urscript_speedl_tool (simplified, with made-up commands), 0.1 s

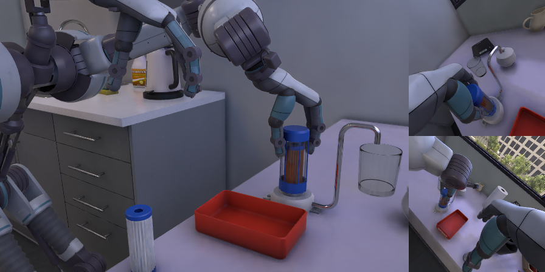R -87 76 581, 0 100 0, 94 0 -34, 119, tips 21 -14 152, 30 130 154, 6 130 155. L 183 233 712, 0 100 -2, -91 -1 -41, 44, tips 20 -24 153, 31 -90 155, 6 -87 154. Camera 367, -1 28 96, 100 2 0

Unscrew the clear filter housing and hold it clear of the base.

right: speedl(in_tool([0.000, 0.000, 0.000, 0.00, 0.00, 0.00]), a=5)
right: rq_move(0)
right: set_thumb([0.000, 0.000, 0.000])
right: set_index([0.000, 0.000, 0.000])
right: set_middle([0.000, 0.000, 0.000])
left: speedl(in_tool([-0.004, -0.005, -0.001, 0.00, 0.02, -1.97]), a=5)
left: rq_move(192)
left: set_thumb([0.000, 0.000, 0.000])
left: set_index([0.000, 0.000, 0.000])
left: set_middle([0.000, 0.000, 0.000])
